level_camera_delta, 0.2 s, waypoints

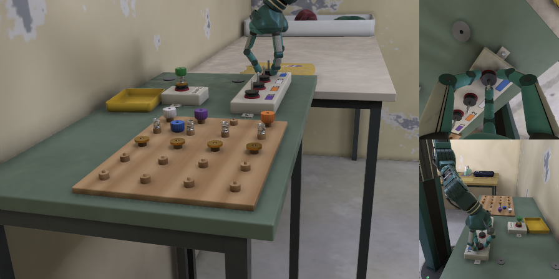R 147 244 1213, 0 100 0, 98 0 -18, 35, tips 0 -26 153, 22 13 153, -22 13 153. Base. Camera 292, -1 34 94, 100 4 0

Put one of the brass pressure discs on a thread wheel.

R500500500500500500503t500499500i501501500m500500500
